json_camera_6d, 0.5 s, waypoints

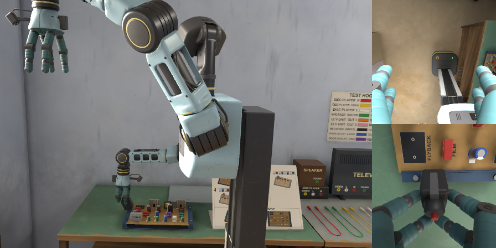R -308 370 1494, -6 98 17, 1 17 -99, 30, tips 18 -23 130, 19 24 131, -19 7 126, -19 -9 126. L -338 -139 756, -3 99 17, -4 -17 99, 112, tips 19 66 131, 19 -66 131, -19 -66 131, -19 66 131. Base. Camera 702, 3 -99 -17
{"right": {"position": [-0.308, 0.370, 1.494], "rotation": [0.998, 0.056, 0.018, 0.008, 0.166, -0.986], "gripper": 0.030, "thumb": [0.018, -0.023, 0.130], "index": [0.019, 0.024, 0.131], "middle": [-0.019, 0.007, 0.126], "ring": [-0.019, -0.009, 0.126]}, "left": {"position": [-0.338, -0.139, 0.756], "rotation": [-0.999, -0.022, -0.048, -0.044, -0.166, 0.985], "gripper": 0.112, "thumb": [0.019, 0.066, 0.131], "index": [0.019, -0.066, 0.131], "middle": [-0.019, -0.066, 0.131], "ring": [-0.019, 0.066, 0.131]}, "base": [0.000, 0.000, 0.000]}

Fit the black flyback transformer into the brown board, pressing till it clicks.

{"right": {"position": [-0.284, 0.339, 1.510], "rotation": [0.946, 0.318, 0.061, 0.008, 0.164, -0.986], "gripper": 0.015, "thumb": [0.018, -0.010, 0.126], "index": [0.017, 0.002, 0.124], "middle": [-0.019, 0.003, 0.124], "ring": [-0.019, -0.004, 0.124]}, "left": {"position": [-0.338, -0.139, 0.755], "rotation": [-0.999, -0.022, -0.048, -0.044, -0.167, 0.985], "gripper": 0.112, "thumb": [0.019, 0.066, 0.131], "index": [0.019, -0.066, 0.131], "middle": [-0.019, -0.066, 0.131], "ring": [-0.019, 0.066, 0.131]}, "base": [0.000, 0.000, 0.000]}
